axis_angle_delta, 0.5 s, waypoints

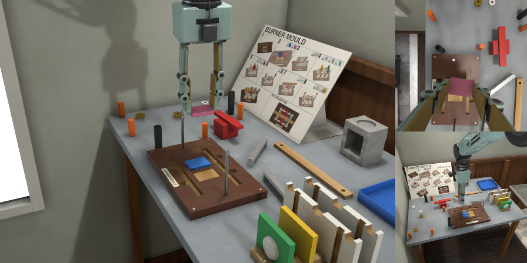R 975 113 185, 0 1 -100, 99 -10 0, 57. Base. Camera 580 -729 571, 37 81 -45, 91 -41 0

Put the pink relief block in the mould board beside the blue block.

position: -2.0 -7.9 -8.5; rotation: -0.11 -0.01 0.99 5.4; gripper: 4.5
base: 0.0 0.0 0.0
